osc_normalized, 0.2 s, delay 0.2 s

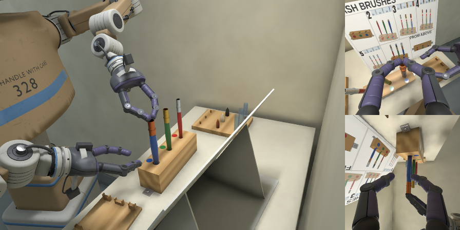R 401 -180 137, 68 61 -41, -67 74 0, 36, tips 0 -26 146, 0 26 147. L 441 -104 214, 56 -59 -58, -74 -67 -2, 0, tips 0 8 146, 0 -8 147. Base. Camera 588 -657 509, -14 87 -47, 99 12 -7

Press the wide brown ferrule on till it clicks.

[0.000, 0.000, 0.000, 0.000, 0.000, 0.000, 0.44, 0.000, 0.000, 0.000, 0.000, 0.000, 0.000, 0.006, -0.002, -0.068, 0.000, 0.000, 0.000, 1.00, 0.000, -0.008, 0.002, 0.000, 0.003, 0.003, 0.000, 0.000, 0.000]
